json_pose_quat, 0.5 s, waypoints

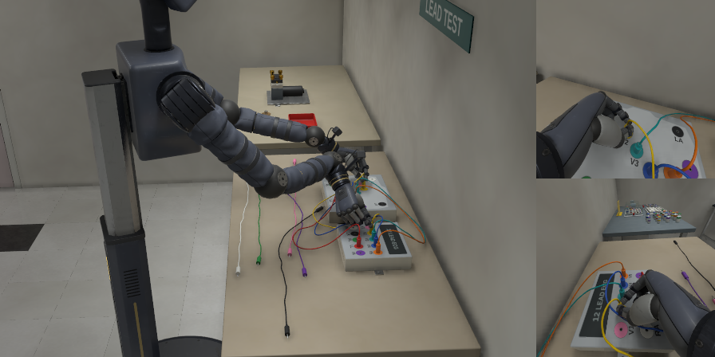R 590 -201 80, 53 -36 -77, -56 -83 0, 0, tips 17 38 124, 17 54 125, 6 44 70, -10 41 62, -21 40 56. L 712 74 84, 19 -61 -77, -96 -28 -1, 0, tips 17 -41 122, 19 -54 124, 6 -45 63, -10 -43 56, -22 -42 51. Base. Camera -218 -1632 1008, 29 85 -43, 94 -34 -2
{"right": {"position": [0.590, -0.201, 0.080], "rotation": [0.098, 0.899, -0.275, 0.325], "gripper": 0.000, "thumb": [0.017, 0.038, 0.124], "index": [0.017, 0.054, 0.125], "middle": [0.006, 0.044, 0.070], "ring": [-0.010, 0.041, 0.062], "little": [-0.021, 0.040, 0.056]}, "left": {"position": [0.712, 0.074, 0.084], "rotation": [0.199, 0.752, -0.565, 0.273], "gripper": 0.000, "thumb": [0.017, -0.041, 0.122], "index": [0.019, -0.054, 0.124], "middle": [0.006, -0.045, 0.063], "ring": [-0.010, -0.043, 0.056], "little": [-0.022, -0.042, 0.051]}, "base": [0.000, 0.000, 0.000]}

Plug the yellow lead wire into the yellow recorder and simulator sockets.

{"right": {"position": [0.592, -0.203, 0.069], "rotation": [0.097, 0.902, -0.274, 0.318], "thumb": [0.015, 0.045, 0.122], "index": [0.018, 0.048, 0.123], "middle": [0.006, 0.044, 0.068], "ring": [-0.010, 0.042, 0.060], "little": [-0.022, 0.040, 0.055]}, "left": {"position": [0.713, 0.079, 0.066], "rotation": [0.199, 0.755, -0.564, 0.268], "thumb": [0.017, -0.054, 0.117], "index": [0.019, -0.040, 0.118], "ring": [-0.010, -0.042, 0.056], "little": [-0.021, -0.041, 0.051]}}
